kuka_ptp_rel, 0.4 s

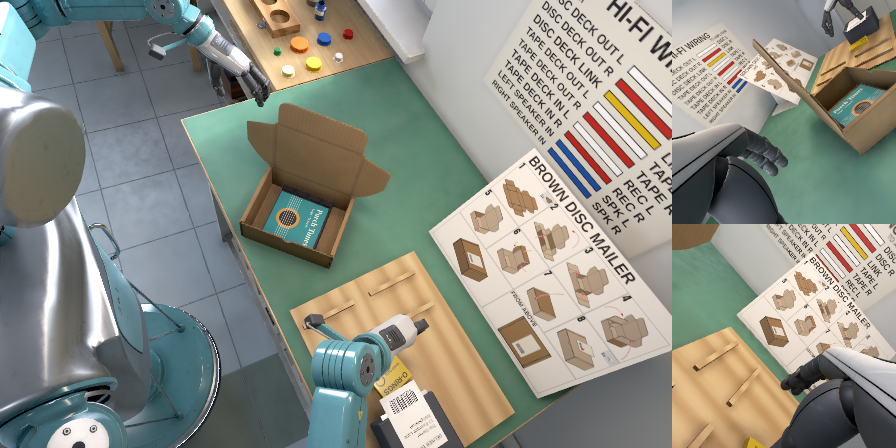R joints 72 66 -62 126 43 -74 55, 532 -283 909, 13 -7 -99, 99 6 12, 93, tips 15 -9 124, 21 97 127, 4 102 125. L joints 45 77 -28 112 97 -54 -20, 502 318 933, 12 -13 -98, -70 69 -18, 80, tips 15 1 125, 21 -94 126, 4 -94 126. Torso joints 221. Base. Camera 287 -311 1660, 32 33 -89, 87 -46 14

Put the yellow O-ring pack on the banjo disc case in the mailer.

R: PTP_REL {A1 1.26, A2 3.80, A3 0.06, A4 -5.47, A5 6.73, A6 4.11, A7 -17.19}
R: GRIP(84.6)
R: SET_thumb({thumb_x 0.0, thumb_y 1.7, thumb_z 0.3})
R: SET_middle({middle_x 0.0, middle_y -2.7, middle_z 0.1})
